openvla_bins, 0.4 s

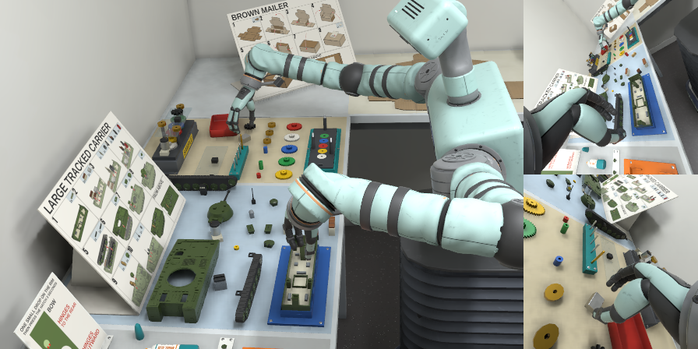R -52 -142 1924, 9 85 51, -74 40 -54, 43, tips 13 12 105, 18 67 105, 4 67 105. L 73 130 1155, 8 85 52, 40 45 -80, 26, tips 13 -20 104, 18 -59 105, 4 -58 105. Base. Camera 919, -9 -85 -52

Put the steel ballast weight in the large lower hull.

128 131 129 128 128 128 135 128 128 128 128 128 128 128 128 128 128 128 128 128 128 128 83 128 128 128 128 128 128 128 128 128 128 128 128
